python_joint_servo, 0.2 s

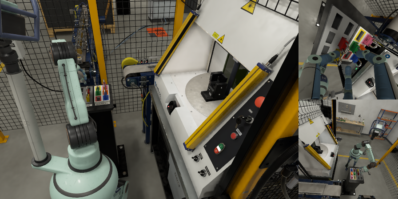R joints -40 27 85 -32 71 119, 453 245 137, 16 -38 -91, 36 -84 42, 47, tips 0 -32 146, 27 16 147, -27 16 147. Torso joints 235. Base. Camera -564 -414 929, 75 14 -64, 20 -98 2
arm.servo_j([-0.690, 0.464, 1.488, -0.550, 1.245, 2.085])
arm.gripper.move(0.047)
arm.move_thumb(0.000, -0.032, 0.146)
arm.move_index(0.027, 0.016, 0.147)
arm.move_middle(-0.027, 0.016, 0.147)
torso.move(0.235)
base.move(0.000, 0.000, 0.000)

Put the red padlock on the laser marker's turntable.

arm.servo_j([-0.680, 0.473, 1.504, -0.557, 1.217, 2.086])
arm.gripper.move(0.026)
arm.move_thumb(0.000, -0.021, 0.147)
arm.move_index(0.016, 0.009, 0.147)
arm.move_middle(-0.017, 0.010, 0.147)
